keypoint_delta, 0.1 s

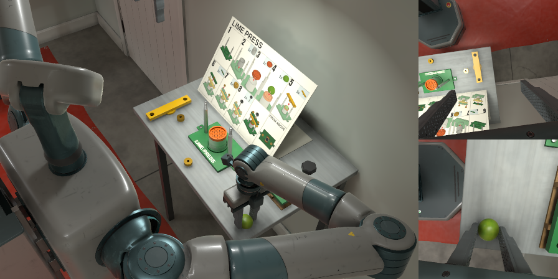R 95 1060 616, 0 100 0, 85 0 53, 41. L -186 692 1121, 0 100 0, -56 0 83, 128. Base. Camera 1078, -1 76 65, 100 1 0

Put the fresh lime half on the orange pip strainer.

R500500500505499503496499497 B500500500
